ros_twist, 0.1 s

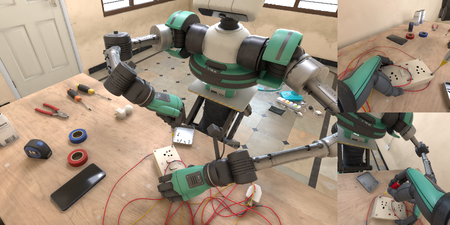R 428 28 150, -15 6 -99, -70 70 15, 0, tips 23 41 122, 25 57 126, 4 48 121, -10 41 57, -19 34 62. L 508 103 28, -27 -50 -83, -87 49 -1, 70, tips 15 -4 125, 22 -88 126, 4 -89 125, -12 -90 121, -28 -85 109. Camera 804 295 562, -62 -47 -63, -61 79 1

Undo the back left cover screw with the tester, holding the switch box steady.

right_twist: {linear: {x: 0.009, y: 0.002, z: 0.004}, angular: {x: -0.02, y: -0.01, z: 1.44}}
right_gripper: {position: 0.000}
right_thumb: {thumb_x: 0.000, thumb_y: 0.000, thumb_z: 0.000}
right_index: {index_x: 0.000, index_y: 0.000, index_z: 0.000}
right_middle: {middle_x: 0.000, middle_y: 0.000, middle_z: 0.000}
right_ring: {ring_x: 0.000, ring_y: 0.000, ring_z: 0.000}
right_little: {little_x: 0.000, little_y: 0.000, little_z: 0.000}
left_twist: {linear: {x: 0.000, y: 0.000, z: 0.000}, angular: {x: 0.00, y: 0.00, z: 0.00}}
left_gripper: {position: 0.055}
left_thumb: {thumb_x: 0.000, thumb_y: 0.000, thumb_z: 0.000}
left_index: {index_x: 0.000, index_y: 0.000, index_z: 0.000}
left_middle: {middle_x: 0.000, middle_y: 0.000, middle_z: 0.000}
left_ring: {ring_x: 0.000, ring_y: 0.000, ring_z: 0.000}
left_little: {little_x: 0.000, little_y: 0.000, little_z: 0.000}
